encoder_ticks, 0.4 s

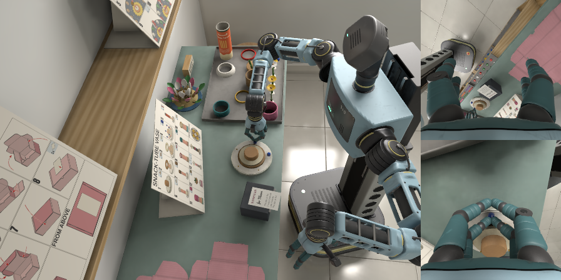R joints 62 56 -79 124 -110 87 99, 376 -175 45, 1 1 -100, -85 53 0, 0, tips 19 -5 131, 19 7 131, -19 6 130, -19 -6 130. L joints 116 88 -88 108 -80 115 39, 368 430 296, 0 0 -100, 96 28 0, 112, tips 19 66 131, 19 -66 131, -19 -66 131, -19 66 131. Torso joints 657. Base. Camera 579 726 1362, 0 -58 -81, -97 19 -14
2751,2681,1147,3454,793,3039,3170,0,19,-5,131,19,7,131,-19,6,130,-19,-6,130,3363,3044,1042,3278,1139,3361,2490,112,19,66,131,19,-66,131,-19,-66,131,-19,66,131,657,0,0,2048

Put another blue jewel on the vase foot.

2820,2860,1203,3548,922,3076,3046,21,19,-21,131,19,21,131,-19,22,131,-19,-22,131,3364,3046,1043,3281,1140,3363,2491,112,19,66,131,19,-66,131,-19,-66,131,-19,66,131,657,0,0,2048
